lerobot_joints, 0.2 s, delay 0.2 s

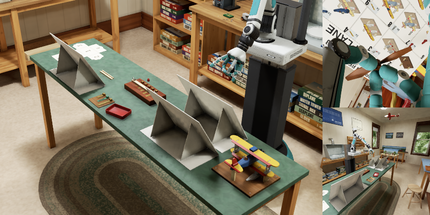R joints -22 9 125 -61 21 4, 602 137 309, 63 -9 -77, 28 95 12, 8, tips 0 -12 133, 89 -29 145, 7 10 133, -8 10 133, -90 -29 145. Torso joints 764. Base. Camera 2315 1342 1395, -60 -59 -53, -70 71 0
{"j1.pos": -21.6, "j2.pos": 9.1, "j3.pos": 124.6, "j4.pos": -60.9, "j5.pos": 20.7, "j6.pos": 3.9, "grip.pos": 5, "thumb_x.pos": 0.0, "thumb_y.pos": -11.6, "thumb_z.pos": 132.9, "index_x.pos": 89.5, "index_y.pos": -28.9, "index_z.pos": 145.0, "middle_x.pos": 7.1, "middle_y.pos": 9.7, "middle_z.pos": 133.0, "ring_x.pos": -7.7, "ring_y.pos": 9.8, "ring_z.pos": 133.3, "little_x.pos": -89.8, "little_y.pos": -29.3, "little_z.pos": 145.0, "t1.pos": 764.1, "forward.pos": 0.0, "left.pos": 0.0, "turn_left.pos": 0.0}

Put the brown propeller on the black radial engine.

{"j1.pos": -21.6, "j2.pos": 8.6, "j3.pos": 124.4, "j4.pos": -59.6, "j5.pos": 21.0, "j6.pos": 2.4, "grip.pos": 0, "thumb_x.pos": 0.0, "thumb_y.pos": -4.8, "thumb_z.pos": 127.8, "index_x.pos": 89.4, "index_y.pos": -28.8, "index_z.pos": 145.1, "middle_x.pos": 4.1, "middle_y.pos": 5.6, "middle_z.pos": 129.8, "ring_x.pos": -2.7, "ring_y.pos": 3.7, "ring_z.pos": 127.3, "little_x.pos": -89.4, "little_y.pos": -29.3, "little_z.pos": 145.2, "t1.pos": 720.7, "forward.pos": 0.1, "left.pos": 0.2, "turn_left.pos": 0.0}
